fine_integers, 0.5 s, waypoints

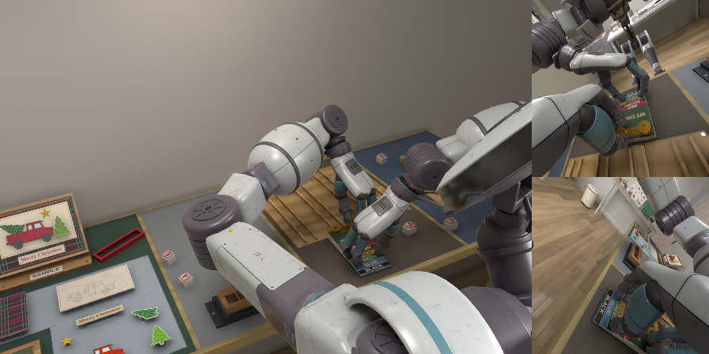R 581 -47 32, 24 1 -97, -3 100 0, 41, tips 21 27 153, 33 88 154, 9 89 154. L 693 -72 49, -1 -1 -100, 95 31 -1, 16, tips 22 -39 153, 33 -73 154, 8 -76 154. Base. Camera -238 490 819, 81 -29 -51, -37 -93 -5
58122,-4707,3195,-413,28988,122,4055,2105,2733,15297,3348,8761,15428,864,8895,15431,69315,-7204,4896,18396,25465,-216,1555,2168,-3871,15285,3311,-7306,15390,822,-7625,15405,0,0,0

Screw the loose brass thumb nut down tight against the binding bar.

58343,-4941,2397,-408,29007,62,4529,2046,2428,15337,3459,9040,15549,966,8797,15431,69307,-7328,4969,23269,21280,23,1720,2215,-3760,15314,3325,-7392,15368,844,-7665,15373,-4,-4,-2
